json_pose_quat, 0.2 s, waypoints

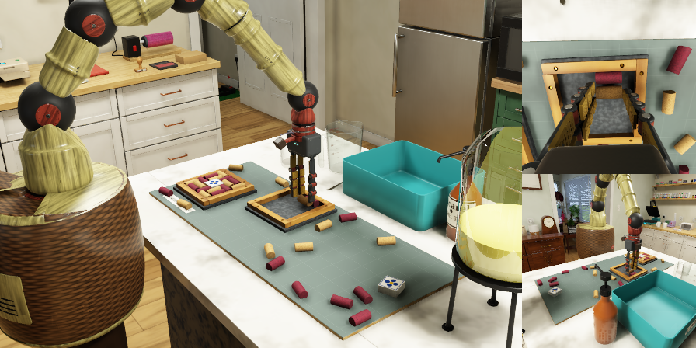R 535 -396 65, 0 0 -100, -37 -93 0, 44. Base. Camera -879 -1191 832, 76 51 -40, 54 -84 -5
{"arm": {"position": [0.535, -0.396, 0.065], "rotation": [0.001, -0.982, 0.187, 0.002], "gripper": 0.044}, "base": [0.000, 0.000, 0.000]}

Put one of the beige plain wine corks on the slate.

{"arm": {"position": [0.536, -0.395, 0.059], "rotation": [0.001, -0.982, 0.186, 0.001], "gripper": 0.040}}
